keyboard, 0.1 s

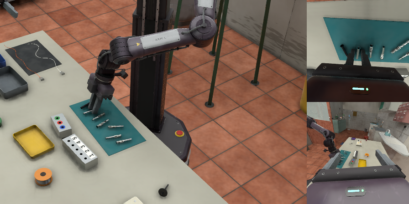R -464 871 1476, 69 17 -70, -68 -20 -71, 110. L -148 1197 1406, -28 94 -17, 51 -1 -86, 20. Camera 1214, 4 63 77, 100 -6 0

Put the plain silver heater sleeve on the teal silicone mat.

-
